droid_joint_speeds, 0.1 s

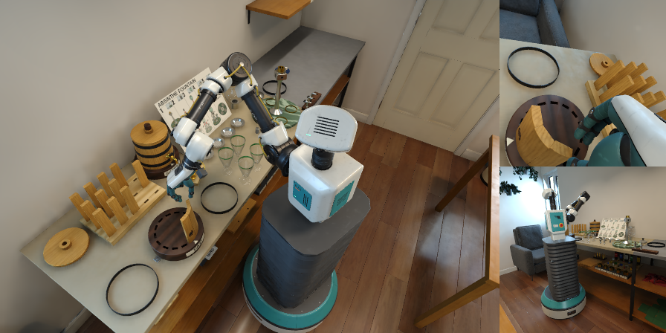R joints 7 136 121 -76 44 -118, 418 -278 1022, -5 12 -99, 93 -36 -9, 24, tips 15 27 125, 21 65 125, 5 65 126, -10 40 66, -22 39 60. Torso joints 229. Base. Camera 632 333 1857, -44 -51 -74, -78 62 3

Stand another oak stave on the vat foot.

[-0.09, -0.33, -0.47, -0.25, 0.61, -0.02, 0.64, 0.000, 0.000, 0.000, 0.011, 0.000, 0.000, 0.000, 0.000, 0.000, 0.000, 0.000, 0.000, 0.000, 0.000, 0.000, 0.000, 0.000, 0.000, 0.00]
